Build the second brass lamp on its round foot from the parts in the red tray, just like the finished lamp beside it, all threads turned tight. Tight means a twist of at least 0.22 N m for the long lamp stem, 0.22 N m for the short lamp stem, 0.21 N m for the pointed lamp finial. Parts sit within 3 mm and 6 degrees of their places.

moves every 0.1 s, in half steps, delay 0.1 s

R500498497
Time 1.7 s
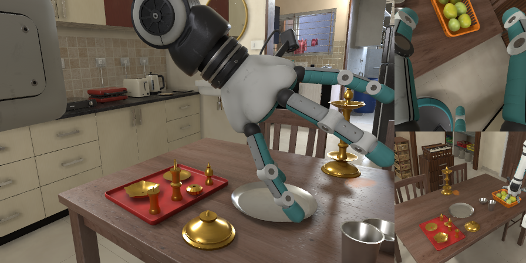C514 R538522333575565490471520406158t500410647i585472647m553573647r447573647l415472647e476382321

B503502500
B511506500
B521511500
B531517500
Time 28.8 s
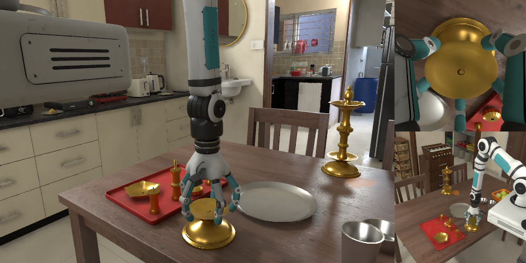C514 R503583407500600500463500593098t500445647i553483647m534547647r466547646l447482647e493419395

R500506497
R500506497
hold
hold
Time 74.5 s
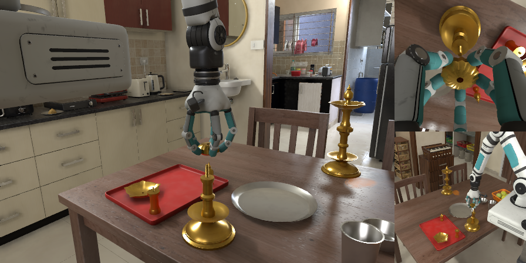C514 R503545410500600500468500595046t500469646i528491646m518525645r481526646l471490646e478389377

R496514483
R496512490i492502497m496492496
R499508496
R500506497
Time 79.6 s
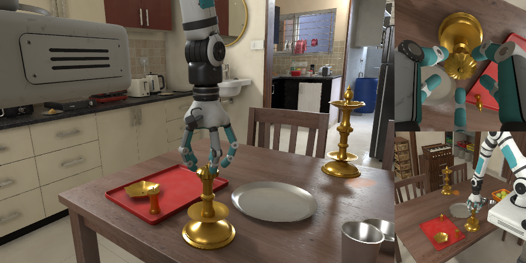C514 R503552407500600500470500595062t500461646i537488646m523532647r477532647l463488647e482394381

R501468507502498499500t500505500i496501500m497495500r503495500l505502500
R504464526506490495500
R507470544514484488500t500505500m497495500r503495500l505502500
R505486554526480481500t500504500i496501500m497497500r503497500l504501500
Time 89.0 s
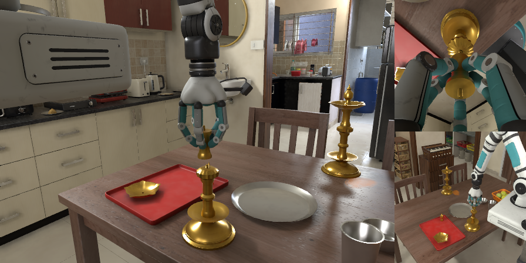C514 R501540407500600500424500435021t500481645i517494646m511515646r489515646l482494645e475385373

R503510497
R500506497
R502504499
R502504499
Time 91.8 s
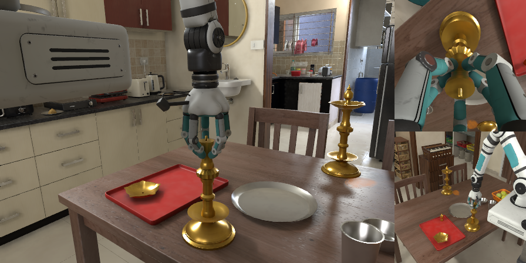C514 R502546408500600500564500577021t500481645i517494646m511514646r489514645l482494646e478389377

R499498498500602500500
R499498498500604500500
R499498498500604500500
R499498498500602500500
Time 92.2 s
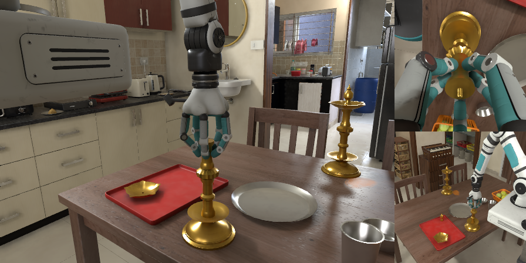C514 R502546408500600500600500509021t500481645i517494646m511514646r489515646l482494646e478389377

R499498498502602499500
R499498498502604499500t500510495i488506493l512501494
R500498500500604500500
R500498500501602502500
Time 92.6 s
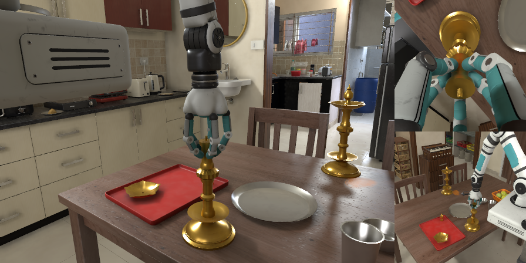C514 R502546408500600500577500436021t500481645i517494646m511514646r489515646l482494645e478389377

R499498498500602500500
R500498497500604500500
R500498500502604499500
R499498498502602499500
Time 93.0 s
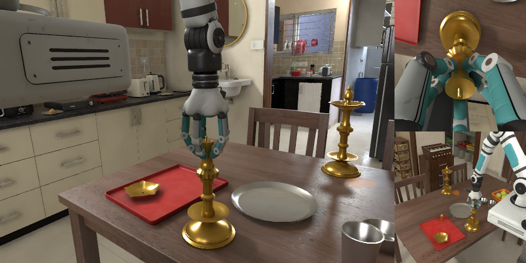C514 R502546407500600500510500400021t500481645i518494646m511515646r489515646l482494645e479389377

R499498498500596500500
R502498499500560500500
R502498499500520500500
hold
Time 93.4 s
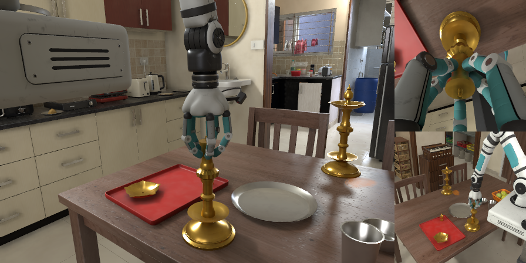C514 R502546408500600500456500410021t500481645i518494646m511515646r489515646l482494645e478389377

hold
R500500500t500505498i493502497m496494497r503495498l506501498
Rt500499500i499500500m500499500r501500500l501500500
R500500500500496500500i501500500m500501500r500501500l499500500
R499500498500486500500r499500500
R500500497500452500500t500499499i501500499m500500499r499500499l499499499
R500500497500416500500t500499500m501500500r499501500l499499500
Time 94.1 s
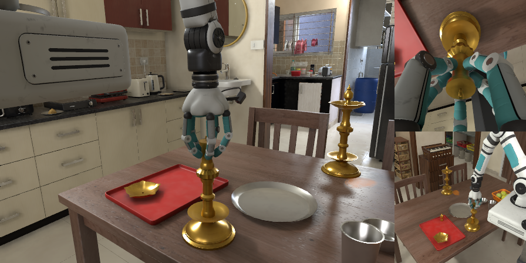C514 R502546408500600500460500408024t500480645i519494646m512517647r488516646l481494646e478389377

R500500497500398500500t500498500i502499500m502500499r499502499l498499500
R500498497501396502500i501499500
R500498497501396502500t500499500
R500498497500396500500i501499500m501502500r500501500l499500500
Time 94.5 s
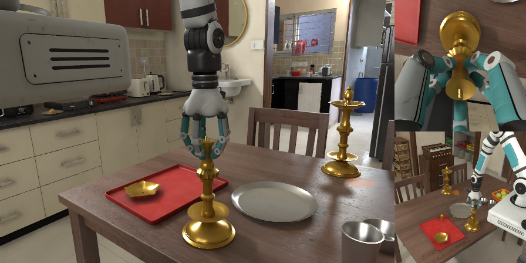C514 R502546408500600500529500404027t500478645i521494646m513517646r487517645l480493646e479389377

R499500498500396500500t500499501i502499501m501502501r500501501l498500501
R499500498500396500500t500498501m501502501r499501501
R500498497500396500500r499501501
R500498497501396502500i501500500l499500500
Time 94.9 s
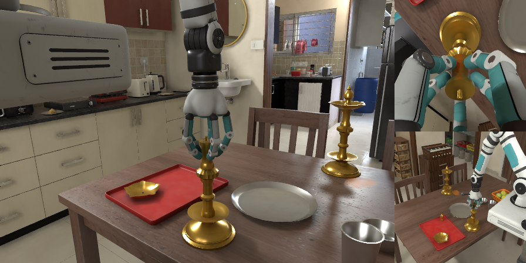C514 R502546408500600500589500454030t500477646i522493646m514519646r486519646l478493646e479389377

R500498497501396502500i501500500m500501500l499500500
R500498497500398500500t500499500r500501500
R500498497500396500500
R500500497500396500500
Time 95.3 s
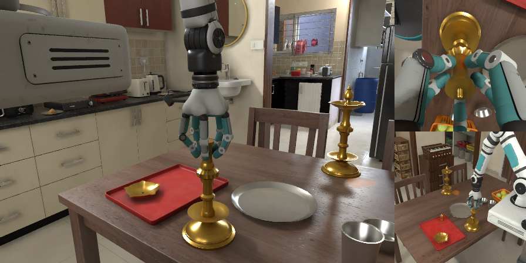C514 R502546408500600500595500530032t500476646i523493646m514519646r486519646l477493646e479389377

R502500499500396500500
R500498500500396500500
R499498498500396500500
R499498496500398500500
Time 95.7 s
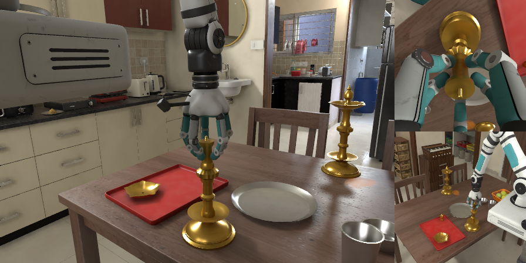C514 R502546408500600500545500589033t500475646i523493646m514520646r486520646l477492646e479389377

R500498497500398500500
R502498499500396500500
R500500497500396500500
R500500497500396500500
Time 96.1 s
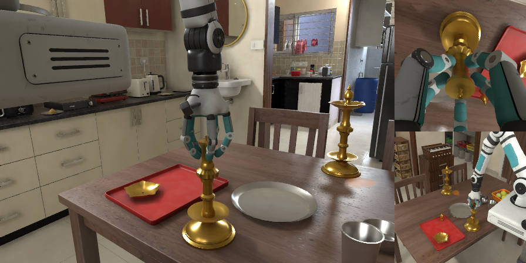C514 R502546408500600500469500595033t500475646i523493646m514520646r486520646l477493646e479389377

R499498498500396500500
R499498498500396500500
R500498497500396500500
R500498497501396502500
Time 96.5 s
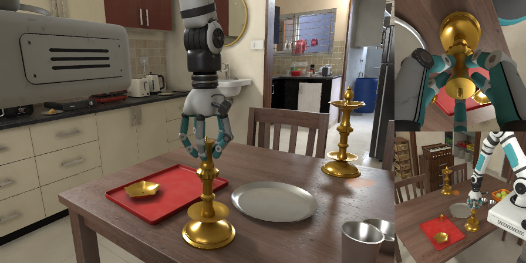C514 R502546408500600500410500544033t500475646i523493646m514520646r486520646l477493646e478389377

R500498497501396502500
R500498497502396499500
R500498497502398499500
R499498498500424500500
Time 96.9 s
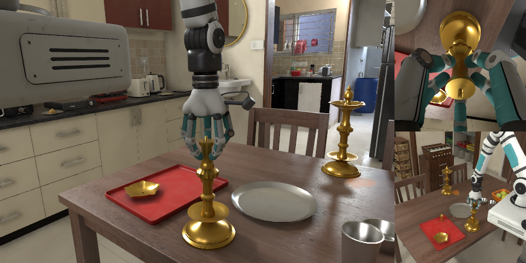C514 R502546408500600500406500467033t500475646i523493646m514520646r486520646l477492646e479389377

R502500499500466500500
R502500499
hold
hold
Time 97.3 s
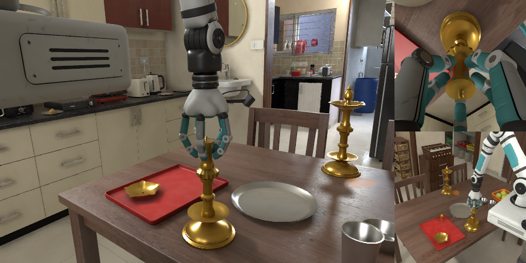C514 R502546408500600500422500437033t500475646i523493646m514520646r486520646l477492646e479389377

Rt500503500i497501500m498497500r502497500l503501500
R500498497500502500500t500506500i493502500m496494500r504494500l507502500
R500498497500504500500t500510500i490503500m494492500r506492500l510503500
R500498497500506500500t500507500i494502500m497495500r503495500l506502500
R499498498500532500500t500501498i496501497m497496497r503496497l504501497
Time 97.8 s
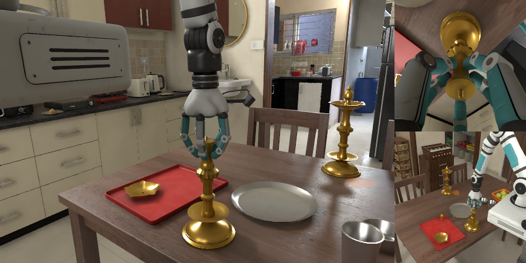C514 R502546408500600500421500438024t500481647i519494647m512516647r488516647l481494647e479389377

R499500498500572500500t500504496i492503493m494492493r505492493l509503493
R500500497500596500500t500506495i489504492m492491492r506490492l511503492
R500498497500604500500i490505494r505492494l510503494
R500496497500604500500
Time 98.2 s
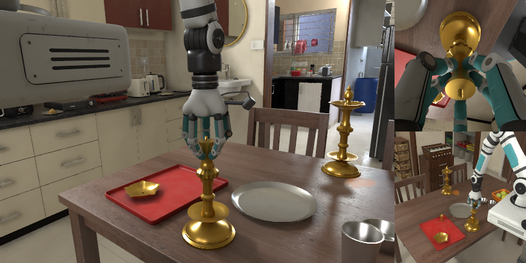C514 R502546408500600500402500480022t500481646i518493646m512515646r489515646l482494646e479389377

R500496497500604500500m493493495
R500496497500604500500
R499496498500604500500
R499496498500604500500
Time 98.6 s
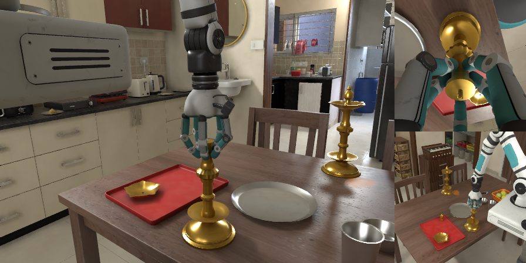C514 R502546408500600500417500556022t500481645i518494646m511515646r489515645l482494646e479389377

R500496497500604500500
R500496497500604500500
R499496498500604500500
R499496498500604500500
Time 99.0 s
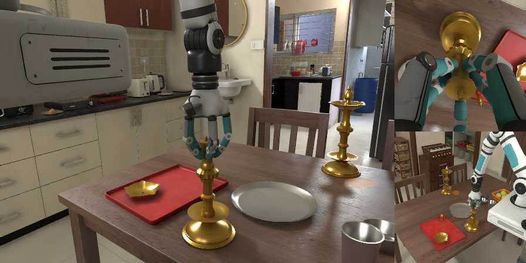C514 R502546408500600500481500598022t500481645i518494646m511515646r489515645l482494646e479389377

R500496497500604500500
R500496497502604499500
R500496497502604499500
R500496497501604502500
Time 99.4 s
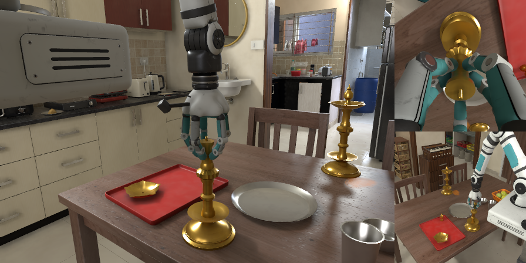C514 R502546408500600500557500582022t500481645i518494646m511515646r489515645l482494646e479389377

R502496499501604502500
R499496498500604500500
R499496498500604500500
R500496497500604500500
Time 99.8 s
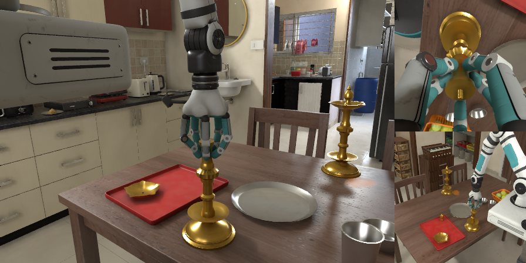C514 R502546408500600500596500527022t500481645i518494646m511515646r489515645l482494646e479389377

R500496497500604500500
R500496497500604500500
R500496497500604500500
R500496497500604500500
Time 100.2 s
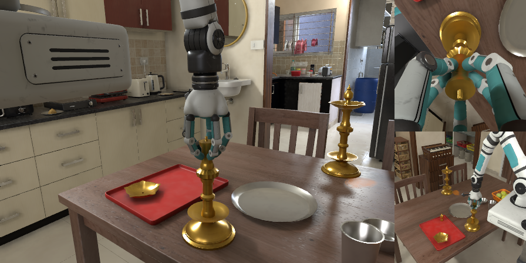C514 R502546408500600500582500442022t500481645i518494646m511515646r489515645l482494646e479389377

R500496497500604500500i491505495l510502495
R500496497500604500500
R499496498500604500500
R499496498500604500500
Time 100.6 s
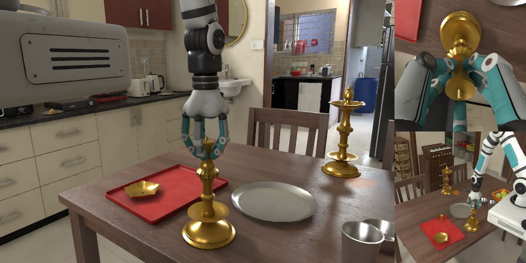C514 R502546408500600500516500401022t500481645i518494646m511515646r489515645l482494646e479389377

R500496497500590500500
R500496497500552500500
hold
hold
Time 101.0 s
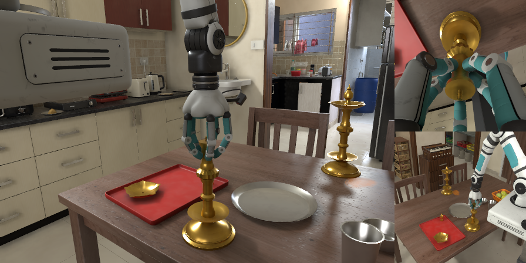C514 R502546408500600500456500410022t500481645i518494646m511515646r489515645l482494646e479389377

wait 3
R499494498
hold
R500494497
hold
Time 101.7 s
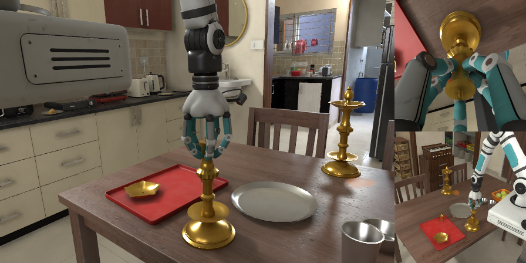C514 R502546408500600500455500410022t500481645i518494646m511515646r489515645l482494646e479389377

hold
Rt500504498i494502497m496494497r503495498l507502497
R499494498502498499500t500501499i499501499m499499499r501499499l502500499
R499494498500496500500t500499500i501500500m500501500r500501500l499500500
R500494497500488500500m500501500r500501500
R500496497500452500500t500499500m500501500r499501500l499500500
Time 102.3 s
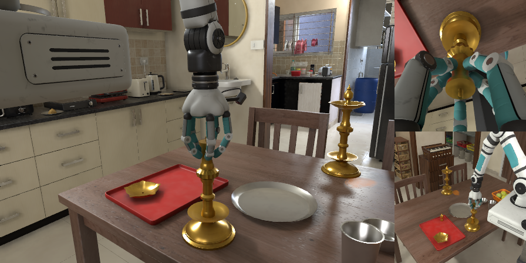C514 R502546408500600500458500409024t500480646i519494646m512517646r488516646l481493646e479389377

R500498497500416500500t500499500i501500500m501501500l499500500
R499500498500400500500t500498500i502499500r499501500l498499500
R499500498500396500500
R500498497500396500500t500499500
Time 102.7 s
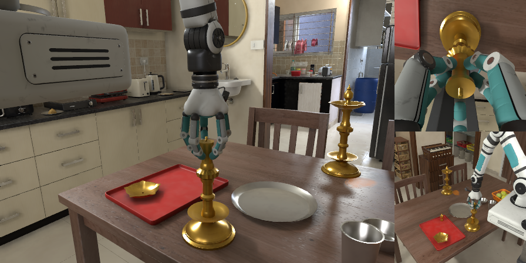C514 R502546408500600500519500402027t500478646i521494646m512518646r487517646l480493646e479389377

R500498497500398500500t500499500i501499500m501501500r499501500l498500500
R500498497500398500500i502499500m502502500r499502500
R500498497500396500500t500498500
R500498497501396502500t500499500l499500500
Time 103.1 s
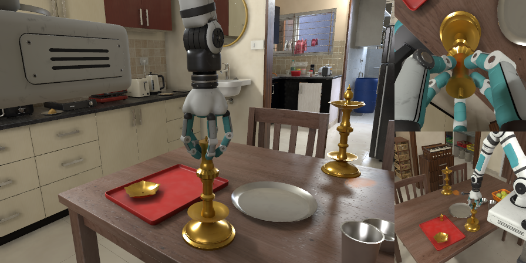C514 R502546407500600500583500444030t500477646i522493646m513519646r486518646l478493646e478389377

R502498499501396502500t500499500
R502498499500396500500t500499501r499501501
R500500497500396500500
R499500498500398500500
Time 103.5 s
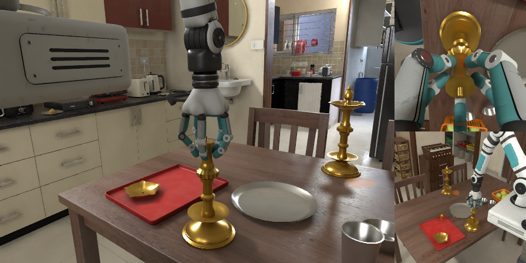C514 R502546408500600500598500520033t500476646i523492646m514520646r486520646l477493646e479389377

R499498498500398500500
R500498497500396500500
R500498497500396500500
R500498497500396500500
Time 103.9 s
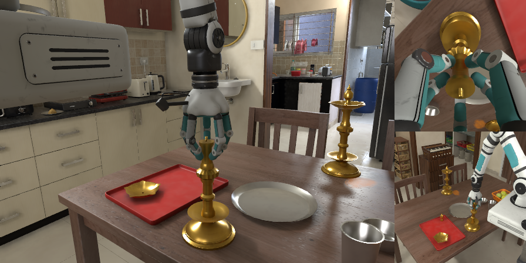C514 R502546408500600500563500578033t500475647i523492646m514520646r485520647l477493646e479389377

R500498497500396500500
R500498497500398500500
R500498500500398500500
R500498500500396500500
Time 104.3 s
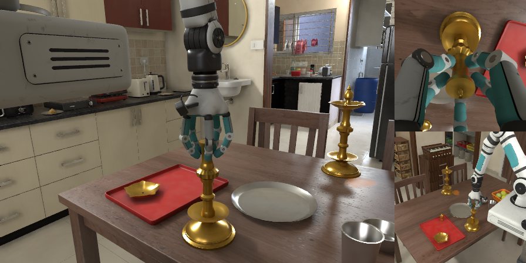C514 R502546407500600500480500598033t500475647i523492646m514520646r485520647l477493646e478389377

R500500497500396500500
R500500497500396500500
R500498497500396500500
R500498497500398500500
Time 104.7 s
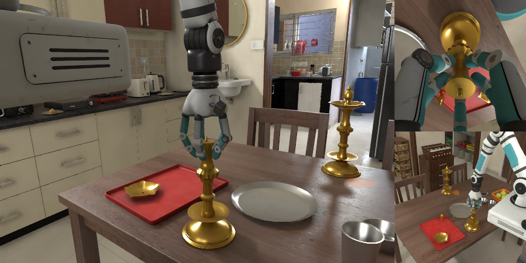C514 R502546408500600500416500554033t500475647i523492646m514520646r485520647l477493646e479389377

R500498497500398500500
R499498498500396500500
R499498498501396502500
R500498497501396502500
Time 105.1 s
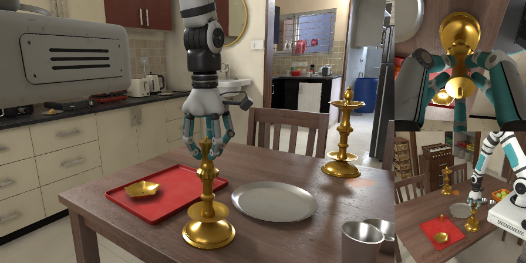C514 R502546408500600500402500479033t500475647i523492646m514520646r485520647l477493646e478389377

R500500497502424499500
R500500497502466499500
hold
hold
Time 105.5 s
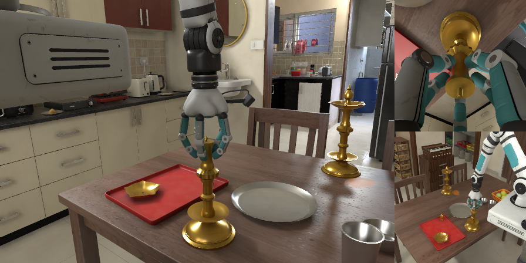C514 R502546408500600500421500438033t500475647i523492646m514520646r485520647l477493646e479389377

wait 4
R500500497
hold
hold
Rr501499500
Rt500504500i497501500m498497500r503496500l503501500
R499498498500502500500t500508500i494502500m496494500r505494500l506502500
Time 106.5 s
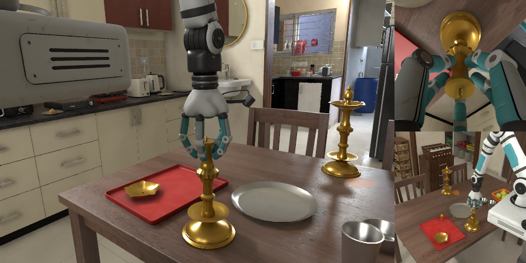C514 R502546407500600500421500439033t500475647i523492646m514520646r486520647l477493646e479389377

R499498498500506500500t500510500i491503500m494492500r506492500l509503500
R502500499500514500500t500505500i490503500r504495499l509503500
R500500497500546500500t500502499i499500499m499498499r502497498l501500499
R500500497500584500500t500505496i495502496m496494495r504493495l506501496
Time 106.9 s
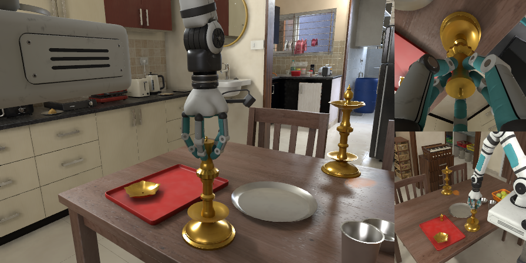C514 R502546408500600500415500447023t500481648i518494648m512516648r489516648l482495648e479389377

R499502498500602500500t500509495i491504493m493491493r507489493l511502493
R500500497500604500500t500510494i489505493m491490492r507487492l513503492
R500498497500604500500t500510495m491491493l512502493
R500498497500604500500m491491494r506488493l512502494
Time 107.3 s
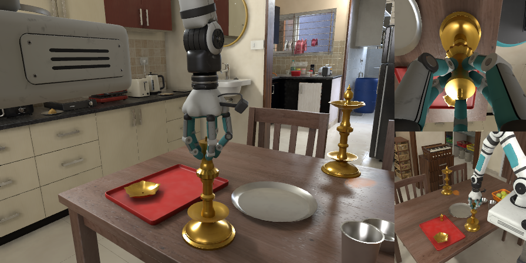C514 R502546408500600500402500519021t500481647i518493646m511514646r490515647l482495646e479389377

R500498497500604500500i490505494
R500498497501604502500
R500498497501604502500
R500498497500604500500
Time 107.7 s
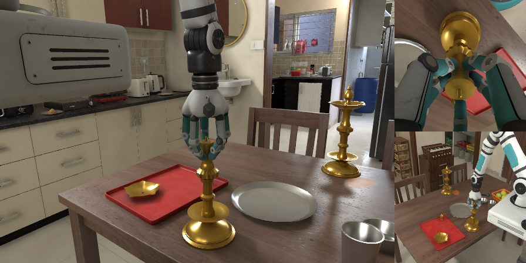C514 R502546408500600500445500583021t500481647i518494646m511515646r490515647l482495646e479389377

R499498498500604500500
R499498498500604500500
R500498497500604500500
R500498497500604500500
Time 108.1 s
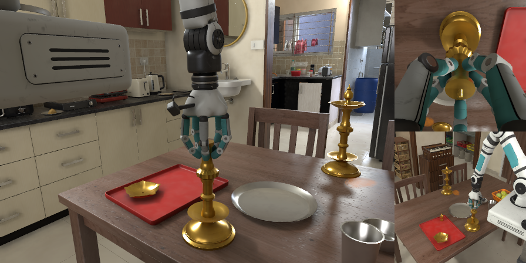C514 R502546408500600500520500598021t500481647i518494646m511515646r489515647l482495646e479389377

R500498497500604500500
R500498497501602502500
R500498497501602502500
R499498498500604500500t500509496i490506495l512501494
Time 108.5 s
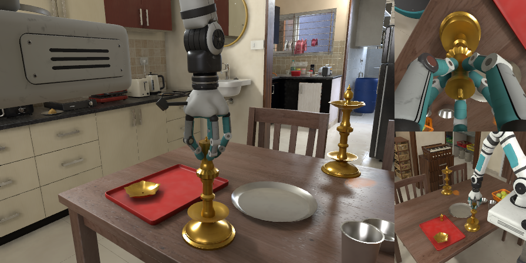C514 R502546408500600500584500555021t500481647i518494646m511515646r490515647l482495646e479389377

R499498498500604500500
R500498497500604500500
R500498497500604500500
R499498498500604500500
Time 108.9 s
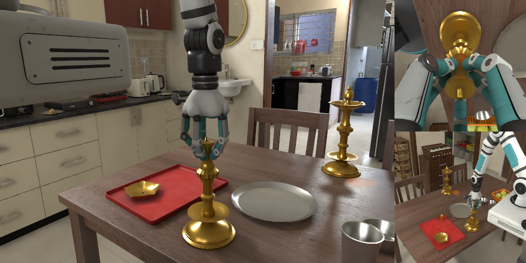C514 R502546408500600500598500479021t500481647i518494646m511515646r489515647l482494646e479389377

R499498498500604500500
R499498498500604500500
R499498498502604499500
R500498497502604499500
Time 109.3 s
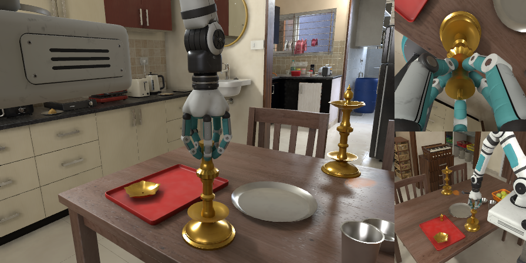C514 R502546408500600500554500416021t500482647i518494646m511515647r489515647l482494646e479389377

R500498497500604500500
R499498498500604500500
R499498498500604500500
R499498498500576500500
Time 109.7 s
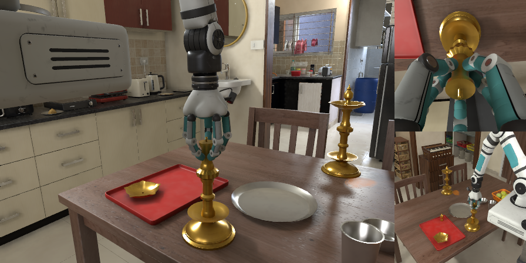C514 R502546408500600500478500402021t500481647i518494646m511515647r489515647l482494646e479389377

R499498498500534500500
hold
hold
Rt500506497i493504496m494494496r504491496l509501496
R500498497500498500500t500502499i498501499m498498499r501497499l503500499
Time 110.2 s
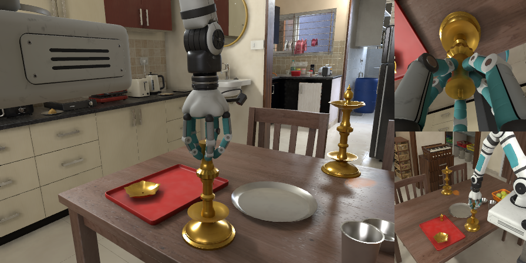C514 R502547408500600500455500411021t500481647i518494646m511515647r489515647l482494646e479389377

R500498497500494500500t500499500i501500500m500501500r500501500l499500500
R499498498500486500500m501501500r500501500
R499500498500454500500t500499500i501500500
R500500497500418500500m501500500r500501500l499500500
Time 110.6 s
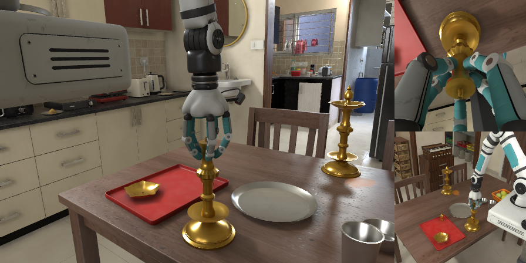C514 R502546408500600500464500407025t500480647i520494647m512517647r488516647l481494647e479389377

R500498497501400502500t500498499i502499499m502501499r499502499l497499499
R500498497501398502500m502502499
R500498497500398500500t500498500l499500500
R500498497500398500500i500499500m500501500r499501500
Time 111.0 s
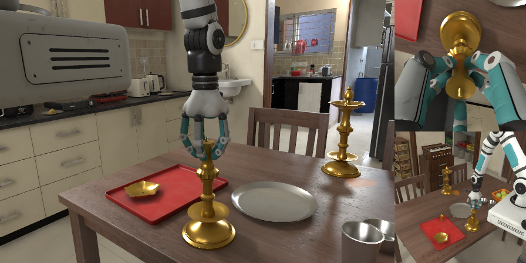C514 R502546407500600500536500407028t500478646i521494646m513518646r488518646l479493646e479389377

R500498500500398500500
R500500500500398500500
R500500497500398500500
R500498497501398502500
